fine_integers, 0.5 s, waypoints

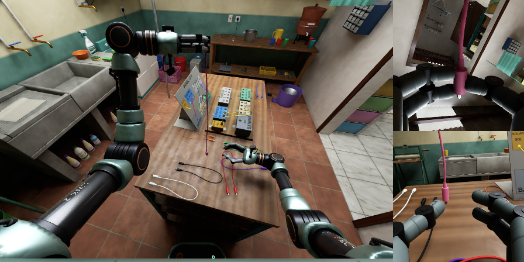R 558 -158 115, 31 95 -4, 95 -31 0, 32, tips 0 -25 145, 12 24 147, -12 24 147. L 605 -38 598, 17 -98 -9, 92 19 -34, 8, tips 0 14 129, 12 -11 130, -12 -10 130. Base. Head 0 48. Camera 134 -1 746, 67 0 -74, 0 -100 0
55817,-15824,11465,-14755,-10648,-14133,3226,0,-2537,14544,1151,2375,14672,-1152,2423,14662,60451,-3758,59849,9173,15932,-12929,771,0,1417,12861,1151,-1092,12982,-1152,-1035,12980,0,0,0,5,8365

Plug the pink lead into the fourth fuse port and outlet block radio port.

55806,-15836,11470,-14756,-10650,-14133,3205,0,-2540,14538,1152,2363,14665,-1152,2433,14657,60433,-3773,59860,9172,15931,-12933,0,0,164,12132,1152,-83,12473,-1152,44,12323,-1,6,2,2,8367
